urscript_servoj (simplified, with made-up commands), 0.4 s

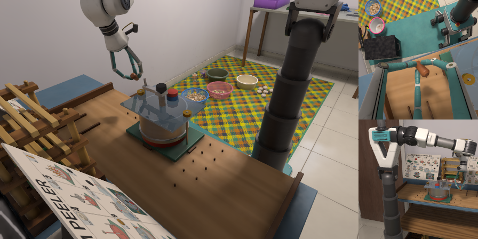R joints 42 75 -64 102 83 -91 -15, 354 -509 165, -35 0 -93, 71 65 -27, 14, tips 0 -10 196, 13 6 198, -15 6 198. Torso joints 538. Base. Camera 866 172 567, -60 -53 -60, -65 76 -2
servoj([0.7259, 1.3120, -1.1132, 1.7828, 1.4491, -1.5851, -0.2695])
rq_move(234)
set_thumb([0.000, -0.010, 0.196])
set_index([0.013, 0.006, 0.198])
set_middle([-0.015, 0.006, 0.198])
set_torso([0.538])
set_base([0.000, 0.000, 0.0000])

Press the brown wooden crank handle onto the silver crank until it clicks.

servoj([0.7364, 1.5116, -0.9715, 1.9274, 1.8431, -1.3137, -0.8493])
rq_move(255)
set_thumb([0.000, -0.009, 0.196])
set_index([-0.005, 0.004, 0.192])
set_middle([0.005, 0.004, 0.192])
set_base([0.000, 0.000, -0.0005])
